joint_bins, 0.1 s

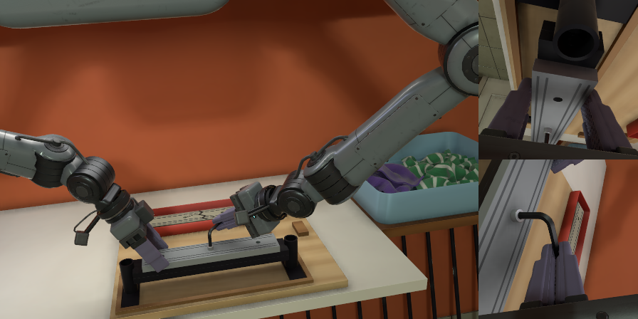R joints -25 47 -49 102 11 8 104, 229 -134 134, 59 64 -49, 31 37 87, 5. L joints 21 35 -87 100 -25 -31 23, 196 1 95, -1 -50 -87, 100 -1 0, 54. Torso joints 759. Base. Camera -605 -45 590, 92 -15 -36, -18 -98 -6

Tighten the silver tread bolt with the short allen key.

119 120 131 127 143 128 127 0 128 128 128 128 128 128 128 118 128 128 128 128
